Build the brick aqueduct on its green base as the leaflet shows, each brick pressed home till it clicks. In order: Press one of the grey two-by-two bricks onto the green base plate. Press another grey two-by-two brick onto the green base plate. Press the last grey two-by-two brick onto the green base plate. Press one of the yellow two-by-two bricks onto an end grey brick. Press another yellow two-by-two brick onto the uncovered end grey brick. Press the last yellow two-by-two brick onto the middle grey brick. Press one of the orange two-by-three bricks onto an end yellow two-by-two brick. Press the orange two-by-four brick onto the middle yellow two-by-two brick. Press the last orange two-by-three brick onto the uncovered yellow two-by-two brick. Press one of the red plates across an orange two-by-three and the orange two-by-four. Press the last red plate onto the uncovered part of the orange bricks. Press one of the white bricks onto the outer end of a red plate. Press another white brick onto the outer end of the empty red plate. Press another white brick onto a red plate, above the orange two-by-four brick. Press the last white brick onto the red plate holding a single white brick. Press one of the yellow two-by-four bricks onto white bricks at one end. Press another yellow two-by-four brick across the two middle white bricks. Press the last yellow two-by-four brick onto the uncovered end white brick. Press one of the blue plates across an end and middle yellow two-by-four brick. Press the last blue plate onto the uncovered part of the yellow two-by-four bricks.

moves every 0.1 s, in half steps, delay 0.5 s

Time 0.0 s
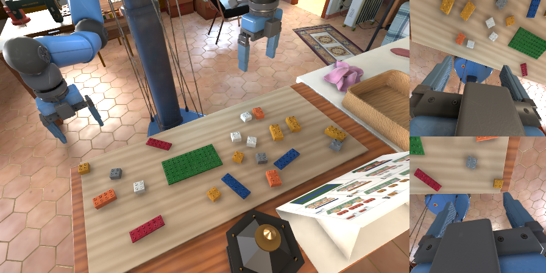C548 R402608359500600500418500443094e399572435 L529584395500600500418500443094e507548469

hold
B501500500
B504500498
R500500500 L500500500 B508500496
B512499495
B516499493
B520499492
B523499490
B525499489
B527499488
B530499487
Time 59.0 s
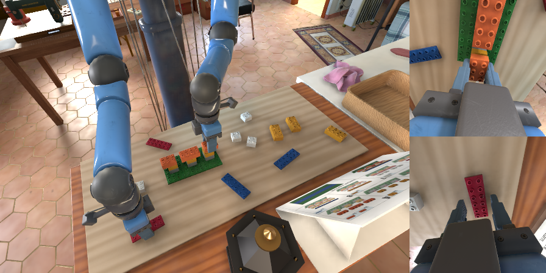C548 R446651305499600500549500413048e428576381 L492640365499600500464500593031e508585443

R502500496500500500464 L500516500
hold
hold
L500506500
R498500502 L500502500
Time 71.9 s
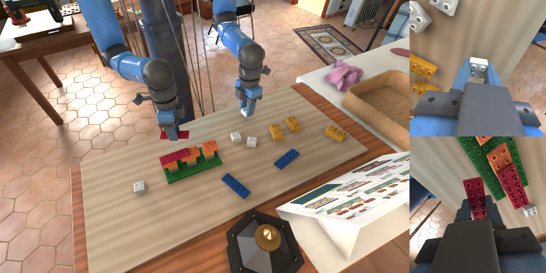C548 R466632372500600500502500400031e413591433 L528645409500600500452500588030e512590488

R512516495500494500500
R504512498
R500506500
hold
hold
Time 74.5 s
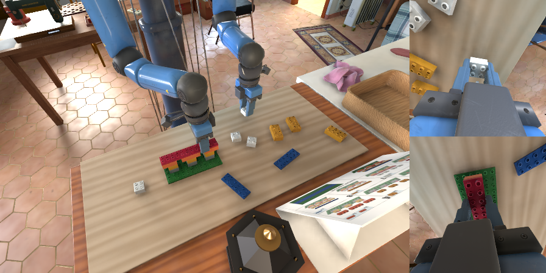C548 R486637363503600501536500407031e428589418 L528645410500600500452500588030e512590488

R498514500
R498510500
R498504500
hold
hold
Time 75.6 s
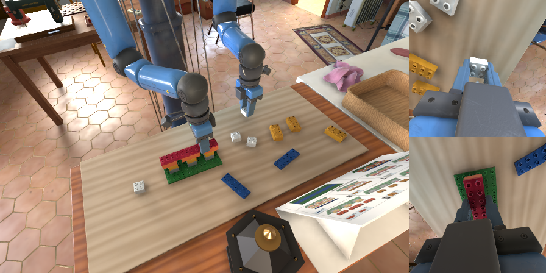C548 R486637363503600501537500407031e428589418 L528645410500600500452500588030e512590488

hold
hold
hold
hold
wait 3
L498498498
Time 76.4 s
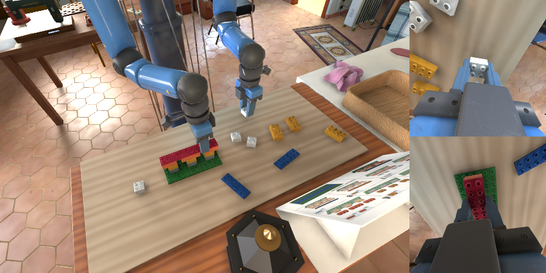C548 R486637363503600501537500407035e428589418 L528645409500600500452500588030e512590488

L494492494
R500496500 L485484481500502500500
R498490500 L467474459500504500500
R492482497502500502500 L449466438500506500500
R481472490 L434462419500506500500
R464462479500502502500 L427462406500508502500
R438462467 L423462402500508502500
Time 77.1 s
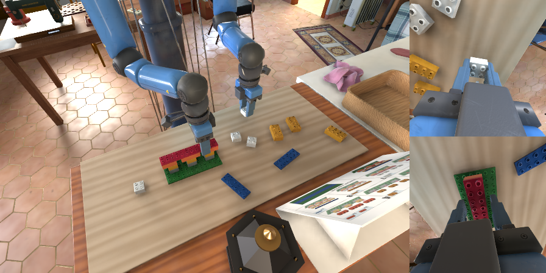C548 R486637363503600501537500407048e428589418 L527644408500600500452500588030e512590487

R421468460500504500500 L425468406500508500500
R411480455498506502500 L430478414500506500500
R407496453 L441488429500506500500
R405514453500504502500 L456500446
R407528453500506502500 L471508462500502502500
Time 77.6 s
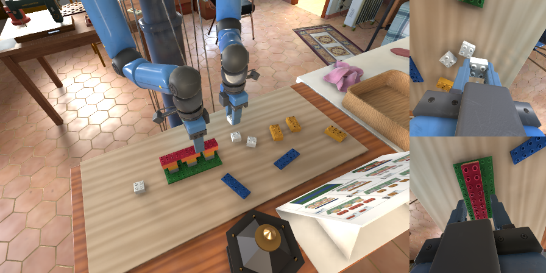C548 R480630360501600501536501407048e428589417 L511634388500600500458500591030e514591469

R411538453 L486510479500502502500
R419544458498504502500 L495508492
R431546463498504502500
R446546472
R465544481 L500500502
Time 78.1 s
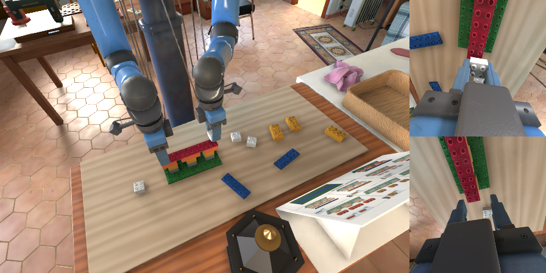C548 R455629347501600501532501405048e423590417 L495631368501600501462500593030e509586446

R481538490500502502500
R490526495
R498516500
hold
R500502500
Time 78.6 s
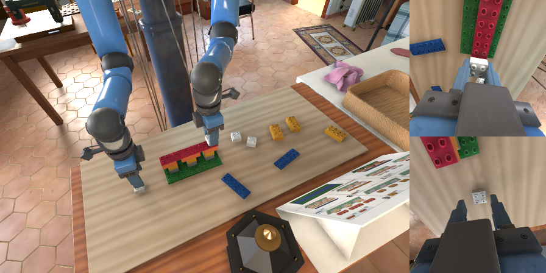C548 R437639338500600500529500404048e420590415 L494632366500600501463499593030e508585443

R500500500
hold
R500502500 L500500500
R500506500 L500502500
R500514500 L500504500
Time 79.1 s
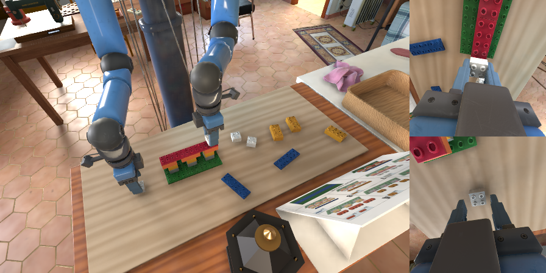C548 R435646336500600500528500404048e419590414 L494632366500600501463499593030e508585443

R500522500 L500506500
R500526500 L500506500
R500522500 L500506500
R500514500498500500460 L500506502
R500506500498500500460 L500508502
R500502500500500500460 L500512502
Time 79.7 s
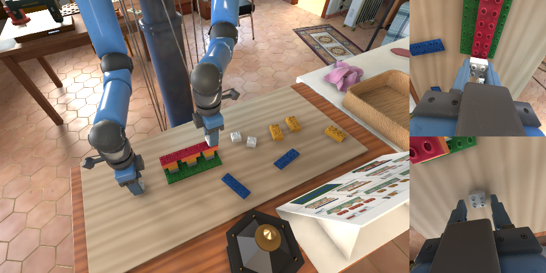C548 R435648336500600500528501404048e419590414 L494633366500600501463499593030e508585443

R500500498 L500514502
R500500496500500500465 L500516502
hold
hold
R500500502 L500506502
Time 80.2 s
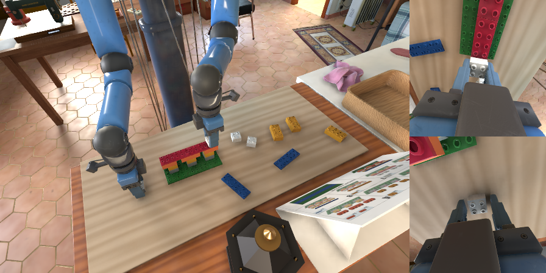C548 R435653336500600500528500404043e419590415 L494634366501600500463500593030e508585444

R500496502 L500502502
R500490502
R500482500
R500472500
R500470500
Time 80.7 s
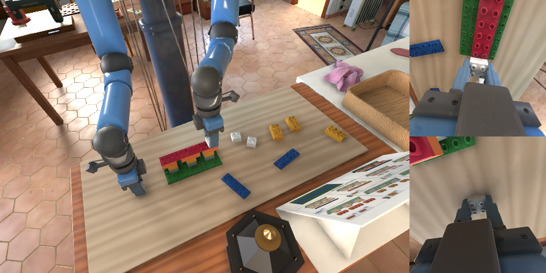C548 R435653336500600500528500404031e419589414 L494635366501600500463500593030e509585444

R500476500
R500484500
hold
hold
R504484502 L500502500500500500518
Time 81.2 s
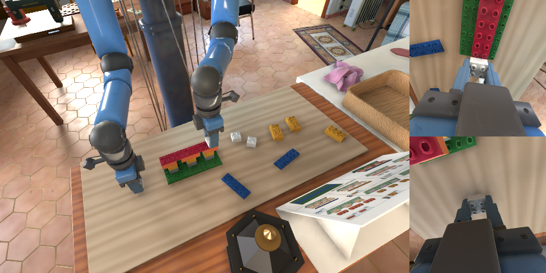C548 R435648336500600499528500404031e419590415 L494635366500600500463500593030e509586444

R510468507500498500500
R523452516
R538442527502496498500
R551448536502494498500
R559462543500492500500
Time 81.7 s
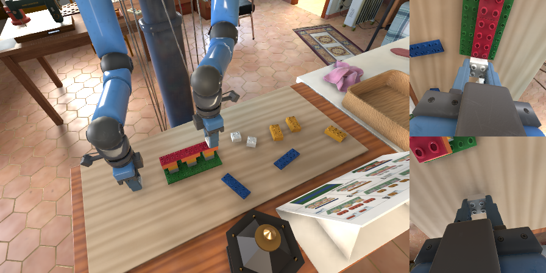C548 R435645336500600500528500404031e419590415 L494635366500600500463500593030e509585444

R557480543500494500500 L500492502
R551496538502494498500 L500484500
R542506529 L502478500
R531510520500496500500 L504472500500502500500
R517510511 L512470505500508500500
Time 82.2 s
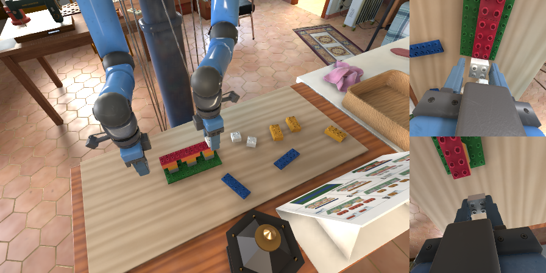C548 R444632343500600500532500405031e420590417 L494635366500600500463500593048e509586444

R508508505 L521474508500512500500
R502506502 L539484513500520500500
L555494518500530500500
L565510521500534500500
L568522523500536500500
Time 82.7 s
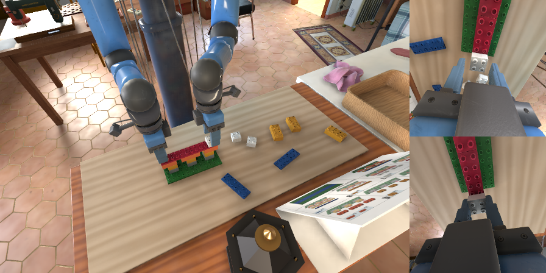C548 R456632351500600500537500407031e421590421 L494630366500600500465500594048e509585444

L570534524500536500500
L569540521500536500500
L563546521500534498500
L555546518500530498500
L543544515500524500500
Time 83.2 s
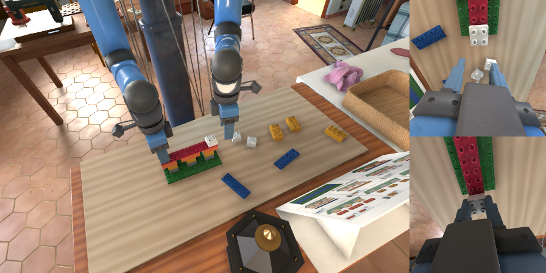C548 R456633352500600500537500407031e421590421 L508628371500600500489500599048e512587448

L531538510500516500500
L517528507500510498500
L508518503
L504508500
hold
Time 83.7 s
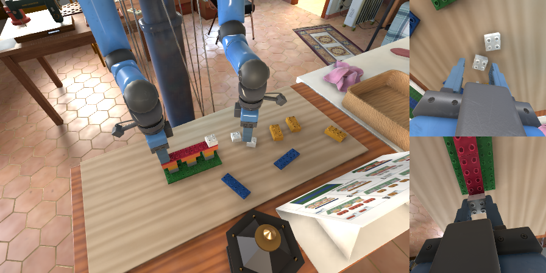C548 R456633351500600500537500407030e421590421 L525640376500600500520500598048e516589455

hold
L500504500
R498504502 L500512500
R498506502 L500520500
R500506500 L500526500
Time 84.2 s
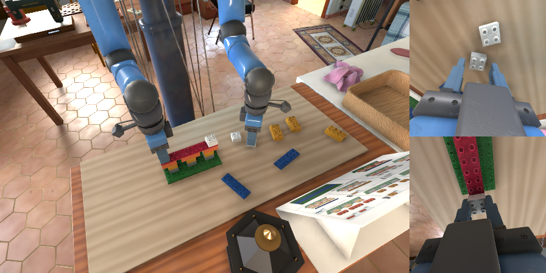C548 R456633351500600500537500407030e421590421 L529646377500600500526500596048e517589456

R500506500 L500524500
R500506500 L502516500498502500460
R500506500 L502508500498502500460
R500510500 L500504500500500500460
R500514500 L500500498
R500516500 L500500496500500500466
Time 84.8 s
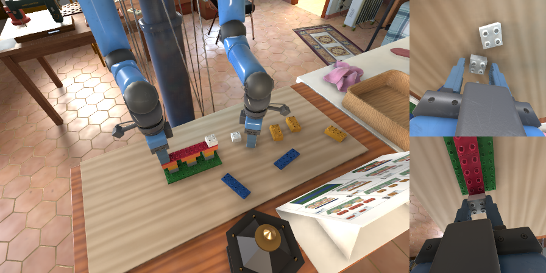C548 R456634352500600500537500407030e420590421 L529650378500600500526499596048e517589456

R500516500
hold
R500506500 L500500500
R500502500 L500498500
L500492500
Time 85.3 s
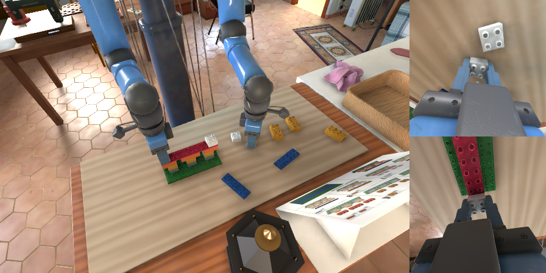C548 R456634352500600500537500407031e420590421 L529652378500600500527500596031e517589456

L500484500
L500474500
L500470500
L500474500
L500482500
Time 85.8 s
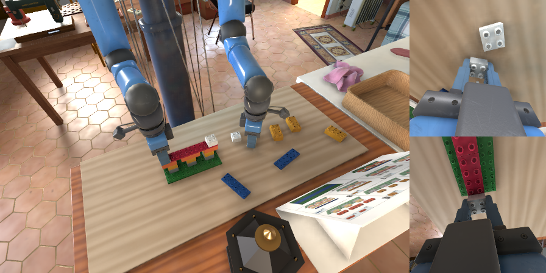C548 R456635352500600500537500407030e420590422 L529652377500600500527500596030e517589456

L500490500
hold
hold
R500502502500500498518 L494490498500498500500
L486478495500494500500
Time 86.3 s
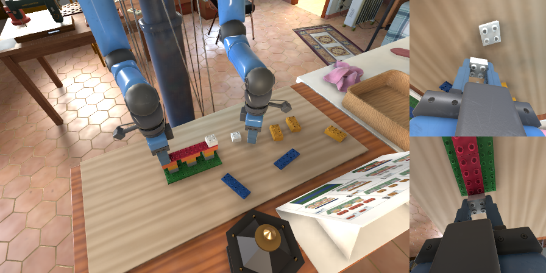C548 R456635351500600500537500407030e420590421 L529646377500600499527500596030e517589457

L471460490500488500500
L453448484500482502500
L433442479500474502500
R500496500500500500500 L420440474502470500500
R500482500 L416444471502468500500
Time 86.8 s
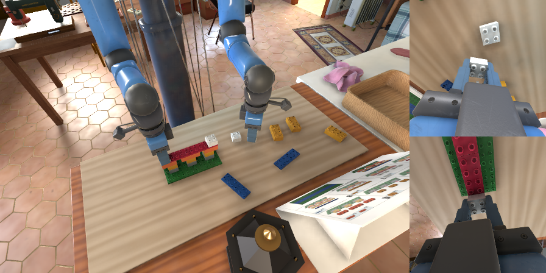C548 R456635352500600500537500407030e420590422 L528643377500600500526500597030e517589457

R498470500 L416454471500466502500
R498462504 L416472471500466502500
R493462512500502500500 L418490474500468500500
R484476529500506500500 L424506476500470500500
R472492550500510500500 L433516479500472502500
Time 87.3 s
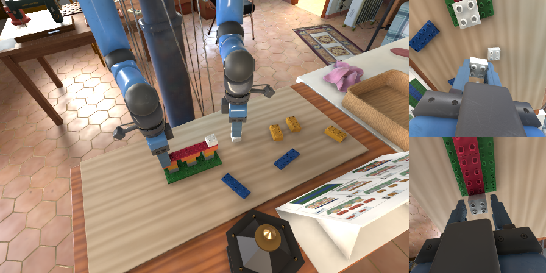C548 R456635352500600500537500407048e420590422 L512629372501600500504500600030e514588451

R463502567500514500500 L447520482498478502500
R458510577500516500500 L463524489498486500500
R458518577502516500500 L478524494500492500500
R463524569502514502500 L490522497
R472526554500512502500 L498518498
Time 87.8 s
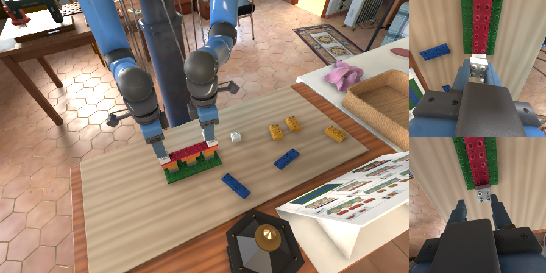C548 R453627356500600500534500406048e419591423 L489625364501600500473500596030e507584441

R481528537500508500500 L500512498
R488522521500504500500 L500506500
R493516510 L500502500500498500500
R498508504
hold
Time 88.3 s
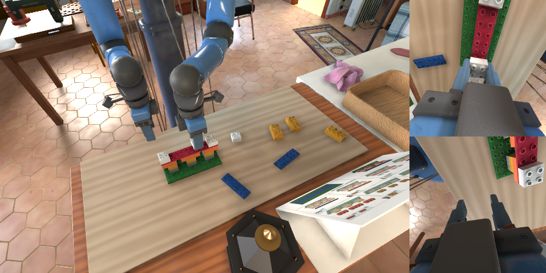C548 R443631376500600500520500402048e409589444 L482631362500600500464500593030e504583438

hold
L502502502
L502504504
L500504502
L500504500
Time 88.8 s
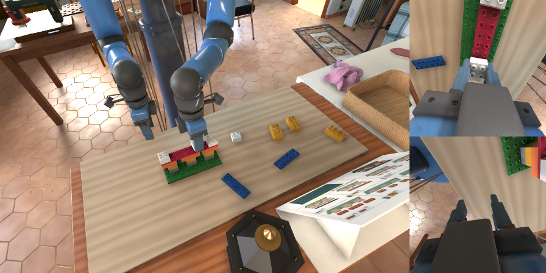C548 R440635380500600500518500402048e406588451 L482633362500600500463500593030e504583438

L500506500
L500508502
L500508502
L500510502
L500514502
L500516502
